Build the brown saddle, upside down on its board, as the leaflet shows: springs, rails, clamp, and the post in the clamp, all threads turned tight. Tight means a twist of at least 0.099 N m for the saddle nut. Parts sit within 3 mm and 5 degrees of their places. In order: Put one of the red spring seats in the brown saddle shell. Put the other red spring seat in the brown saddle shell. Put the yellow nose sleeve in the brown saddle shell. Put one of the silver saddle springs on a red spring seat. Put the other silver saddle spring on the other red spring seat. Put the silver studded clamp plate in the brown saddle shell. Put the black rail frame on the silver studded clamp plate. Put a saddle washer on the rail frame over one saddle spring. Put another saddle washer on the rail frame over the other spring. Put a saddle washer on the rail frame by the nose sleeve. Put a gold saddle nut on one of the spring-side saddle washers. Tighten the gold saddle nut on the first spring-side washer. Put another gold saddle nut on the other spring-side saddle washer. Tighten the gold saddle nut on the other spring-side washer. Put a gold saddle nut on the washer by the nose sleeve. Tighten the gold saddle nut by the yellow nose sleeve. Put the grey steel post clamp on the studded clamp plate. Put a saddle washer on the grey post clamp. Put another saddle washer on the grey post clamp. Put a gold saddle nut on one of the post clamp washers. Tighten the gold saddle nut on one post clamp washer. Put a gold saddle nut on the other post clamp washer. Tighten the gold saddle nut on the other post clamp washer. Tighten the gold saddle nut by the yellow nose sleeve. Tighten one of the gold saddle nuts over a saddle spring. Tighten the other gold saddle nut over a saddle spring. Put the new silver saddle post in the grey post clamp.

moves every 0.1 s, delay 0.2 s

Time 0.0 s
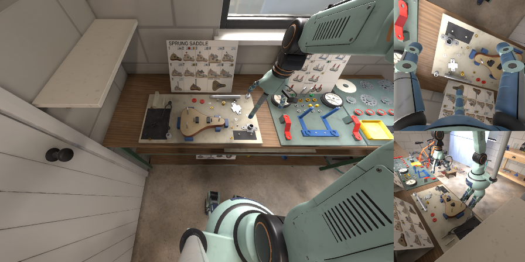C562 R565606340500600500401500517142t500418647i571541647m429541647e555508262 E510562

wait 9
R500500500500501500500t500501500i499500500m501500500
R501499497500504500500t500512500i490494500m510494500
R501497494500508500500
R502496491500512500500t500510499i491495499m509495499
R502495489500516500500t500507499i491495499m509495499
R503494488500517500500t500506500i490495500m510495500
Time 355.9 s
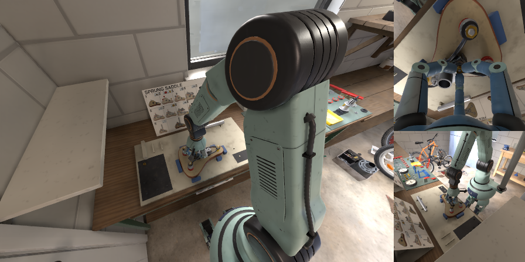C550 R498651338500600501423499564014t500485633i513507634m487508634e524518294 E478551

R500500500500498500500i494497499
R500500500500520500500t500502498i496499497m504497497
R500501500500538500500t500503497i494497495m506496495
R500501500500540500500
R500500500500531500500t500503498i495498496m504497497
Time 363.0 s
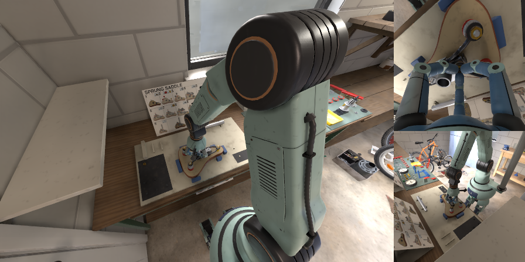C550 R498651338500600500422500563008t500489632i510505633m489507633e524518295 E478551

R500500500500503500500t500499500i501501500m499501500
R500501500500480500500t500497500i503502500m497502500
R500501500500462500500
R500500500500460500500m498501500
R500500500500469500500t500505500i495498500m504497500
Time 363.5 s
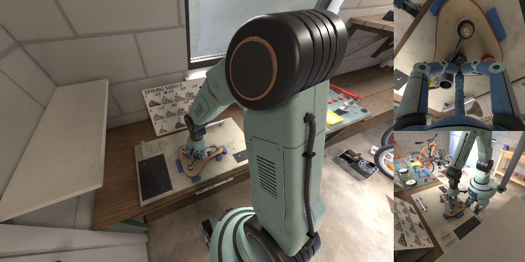C550 R498651338500600500428500570011t500487632i512506633m488508633e524518295 E478551

R500500500500483500500t500505500i495498500
R500500500500497500500t500505500i495497500
R500500500500520500500t500502498i497498497m504498497
R500501500500538500500t500504496i495497495m506496495
R500501500500540500500
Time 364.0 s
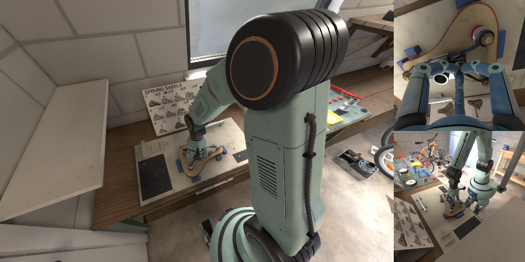C550 R498651338500600500409500542009t500489634i510506634m488507634e524518295 E478551

R500501500500532500500t500503498i495498497m504497497
R500501500500518500500t500501499i498500499m501499499
R500500500500503500500t500499501i501501501m499500501
R500500500500480500500t500497500i503502500m497501500
R500501500500462500500
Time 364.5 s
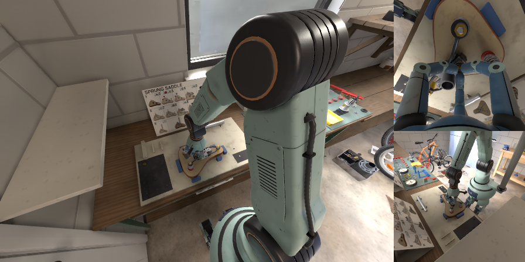C550 R498651338500600500444500583009t500488633i511505633m489508633e524518295 E478551

R500501500500460500500i502501500
R500500500500469500500t500506499i495498499m505497499
R500500500500482500500t500506500m505497500
R500500500500498500500t500505500m505497500
R500500500500520500500t500499500i498499500m500499499
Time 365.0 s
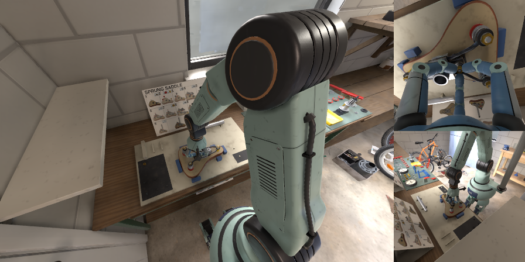C550 R498651338500600500409500542013t500487633i513507633m487508633e524518295 E478551

R499501500500538500500t500504497i495497496m506496495
R499501500500541500500
R500501500500533500500t500503498i496498497m504497497
R500501500500518500500t500501499i499499499m502499499
R500501500500503500500t500499500i501500500m499501500
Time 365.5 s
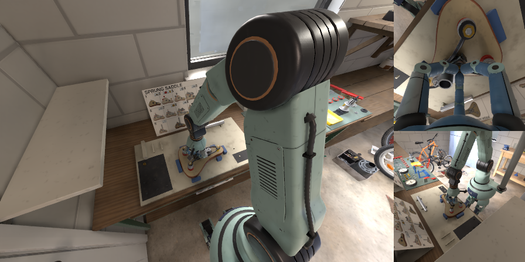C550 R498651338500600500436500577008t500489633i510506633m489507633e524518294 E478551

R500501500500480500500t500496500i504502500m497502500
R500500500500462500500
R500500500500461500500
R500500500500469500500t500505500i495498500m505497500
R500500500500482500500i495498500m505497500
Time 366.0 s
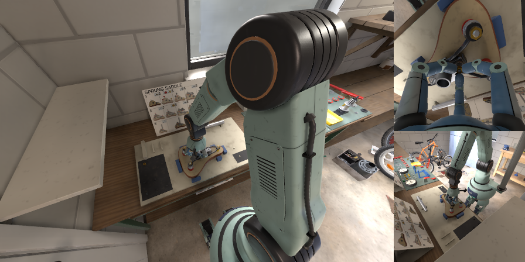C550 R498651338500600500423500563013t500486633i513507633m487508633e524518295 E478551

R500500500500497500500t500505500i495498500
R500500500500520500500t500501499i499499499m502499498
R500501500500538500500t500504496i495497495m506496494
R500501500500541500500m506495495
R500501500500533500500t500503498i495498497m504496497
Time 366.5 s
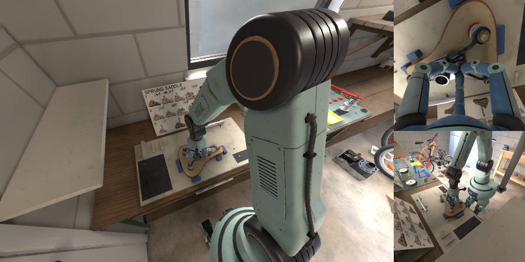C550 R498651338500600501417499555009t500488634i511506634m489508634e524518294 E478551

R500501500500518500500t500501500i498500500m501499500
R500500500500502500500t500498501i501501501m498501501
R500500500500480500500t500496501i503503501m496502501
R500501500500462500500
R500501500500460500500m498500500
